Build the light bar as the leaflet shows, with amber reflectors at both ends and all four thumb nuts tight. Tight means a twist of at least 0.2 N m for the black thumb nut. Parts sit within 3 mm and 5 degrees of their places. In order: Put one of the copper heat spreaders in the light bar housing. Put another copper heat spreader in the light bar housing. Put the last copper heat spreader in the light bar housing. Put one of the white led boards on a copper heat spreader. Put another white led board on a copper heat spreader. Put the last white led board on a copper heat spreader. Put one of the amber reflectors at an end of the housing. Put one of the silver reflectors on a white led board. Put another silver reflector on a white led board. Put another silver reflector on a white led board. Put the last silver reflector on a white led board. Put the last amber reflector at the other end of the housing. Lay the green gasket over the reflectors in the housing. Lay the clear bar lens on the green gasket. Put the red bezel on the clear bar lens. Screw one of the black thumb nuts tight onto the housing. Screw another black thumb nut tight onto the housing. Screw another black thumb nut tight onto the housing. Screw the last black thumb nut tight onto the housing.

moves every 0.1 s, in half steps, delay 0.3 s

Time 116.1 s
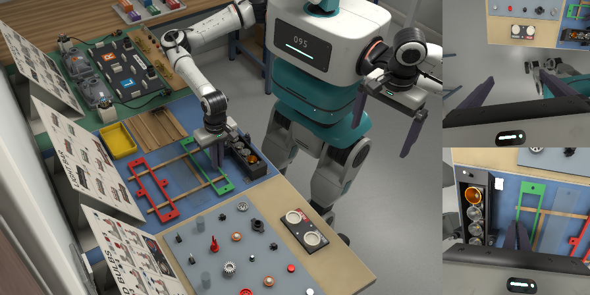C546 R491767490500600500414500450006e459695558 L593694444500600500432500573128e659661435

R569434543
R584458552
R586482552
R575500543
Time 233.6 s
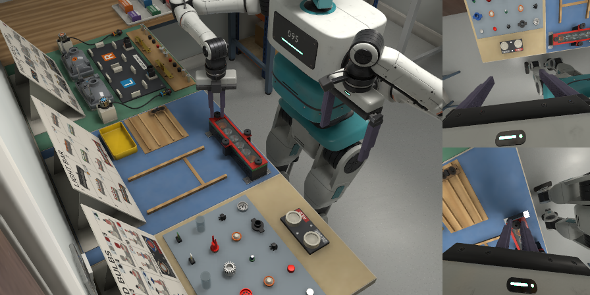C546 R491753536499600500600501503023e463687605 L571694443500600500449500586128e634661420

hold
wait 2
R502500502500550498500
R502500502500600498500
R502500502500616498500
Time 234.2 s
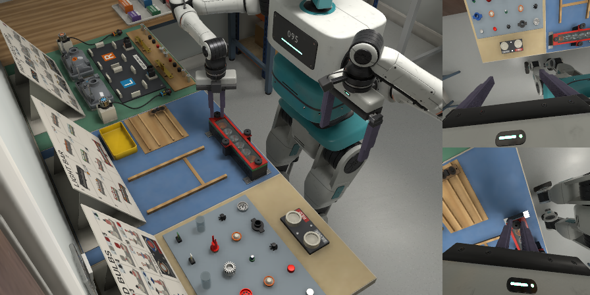C546 R491753536500600500600500503023e463687605 L571694443500600500449500586128e634661420

R500500502500618498500
R500500502500618500500
R500500502500618500500
R500500502500618498500
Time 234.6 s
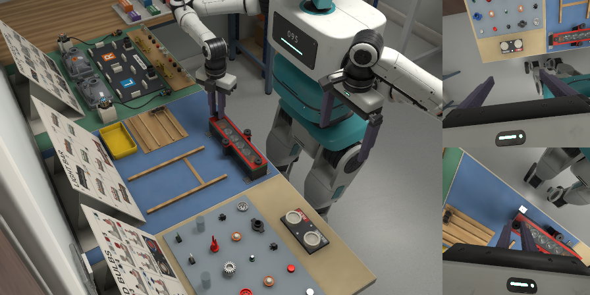C546 R491753536500600500571500429023e463690605 L571694443500600500449500586128e634661420

R500500502500620500500
R500500502500620500500
R500500502500618500500e502506500
R500500502500618500500
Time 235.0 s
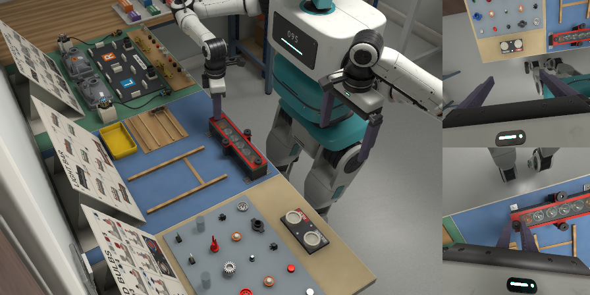C546 R491753536500600500489500401023e464693605 L571694443500600500449500586128e634661420

R500500502500618500500
R500500502500618500500
R500500504500620500500
R500500504500620500500
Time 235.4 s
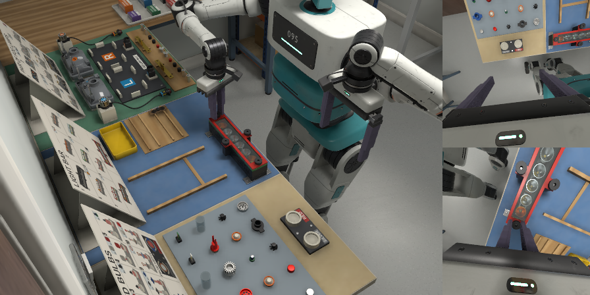C546 R491753535500600500416500446023e464695605 L571694443500600500449500586128e634661420

R500500504500618500500
R502500504500618500500
R502500504502618500500e502508500
R502500504502618498500e496488500
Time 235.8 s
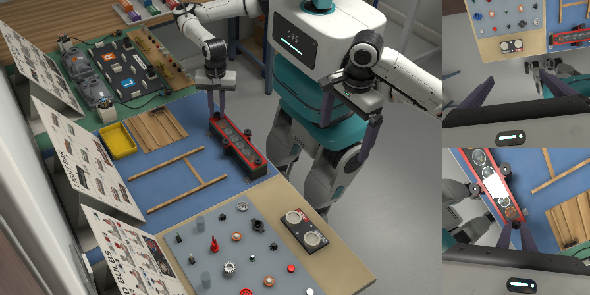C546 R491753535500600500405500532023e465698605 L571694443500600500449500586128e634661420

R502500504500618498500
R502500502500618500500
R502500502502620500500
R502500502500620498500e506510497
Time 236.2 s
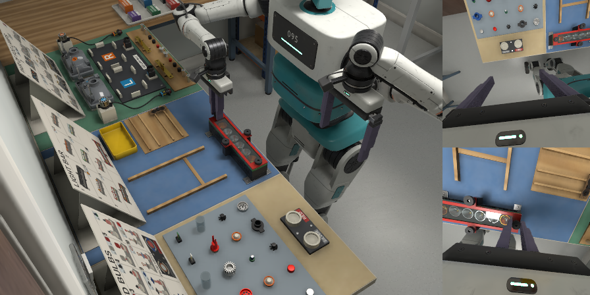C546 R491753536500600500466500594023e465698605 L571694443500600500449500586128e634661420

R502500502500610500510
R502500502500568500508
R502500502500524498500
hold
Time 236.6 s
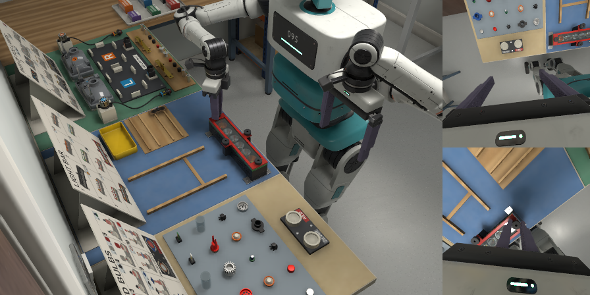C546 R491753536500600500551500586023e466701605 L571694443500600500449500586128e634661420

hold
hold
R500500500500492500500
R500500500500452500500
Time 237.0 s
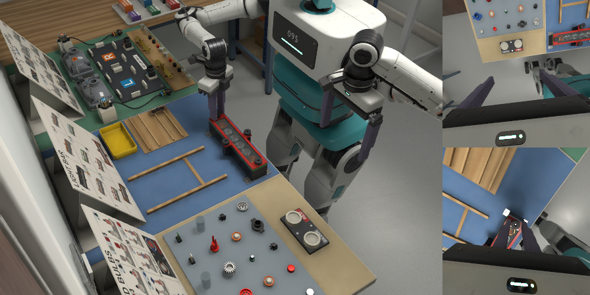C546 R491753536500600500560500580031e467702605 L571694443500600500449500586128e634661420

R500500500500410500500
R500500500500392500500
R500500500500390500500
R500500500500388500500
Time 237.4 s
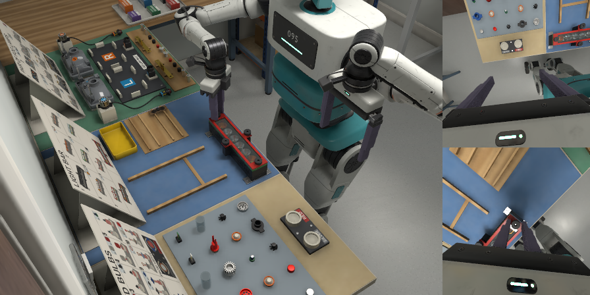C546 R491753536501600500528500596031e466700605 L571694443500600500449500586128e634661420

R500500500500388500500
R498500500500388500500
R498500500498388500500e496480502
R500500500498390500500
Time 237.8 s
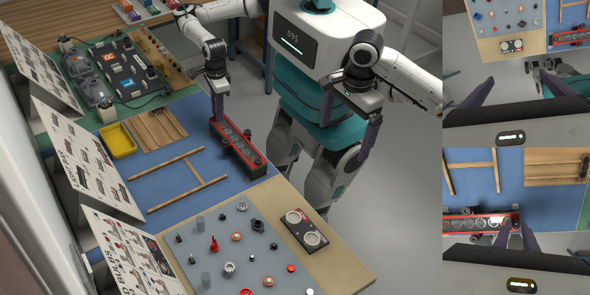C546 R491753536500600500447500585031e465698605 L571694443500600500449500586128e634661420

R500500500500388500500
R500500500500388500500
R502500500500388500500
R500500500500388500500
